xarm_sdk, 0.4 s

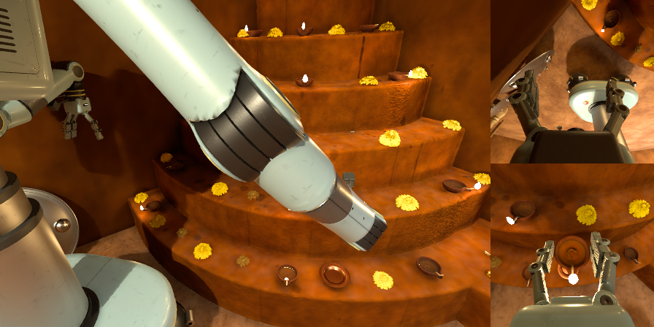R 347 -647 230, 82 0 -57, 8 -99 12, 61. L 482 241 352, -13 0 -99, 0 -100 0, 104. Camera -237 -541 692, 85 22 -47, 23 -97 -5
right.set_servo_cartesian([347.2, -646.9, 230.2, 168.1, -54.6, 14.4])
right.set_gripper_position(499)
left.set_servo_cartesian([482.4, 240.6, 352.3, 179.9, 7.7, 0.0])
left.set_gripper_position(850)

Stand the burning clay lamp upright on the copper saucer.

right.set_servo_cartesian([344.8, -646.8, 189.5, 168.2, -54.6, 14.3])
right.set_gripper_position(470)
left.set_servo_cartesian([475.8, 241.3, 300.9, 180.0, 9.1, 0.0])
